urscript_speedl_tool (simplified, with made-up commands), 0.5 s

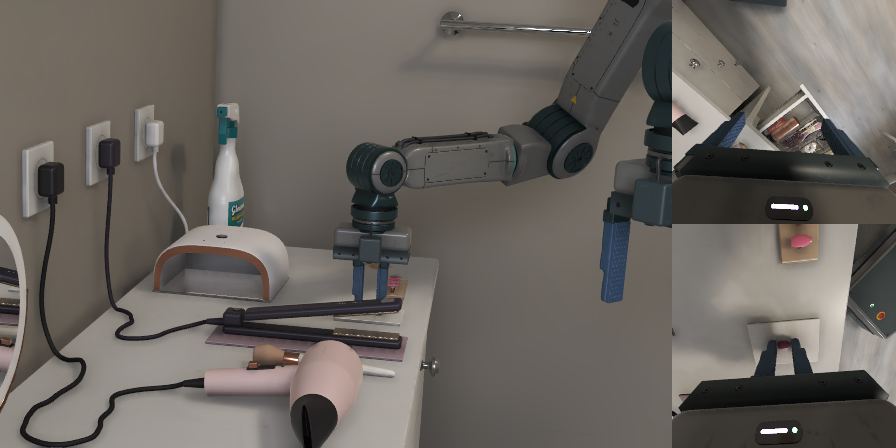R 74 481 1615, 0 100 0, 99 0 -13, 21. L 303 266 938, 0 100 0, 61 0 -80, 110. Camera 499, 1 22 98, 100 -5 0

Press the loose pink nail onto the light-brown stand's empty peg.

right: speedl(in_tool([0.007, 0.000, -0.030, 0.00, 0.00, 0.00]), a=5)
right: rq_move(219)
left: speedl(in_tool([0.000, 0.000, 0.000, 0.00, 0.00, 0.00]), a=5)
left: rq_move(0)
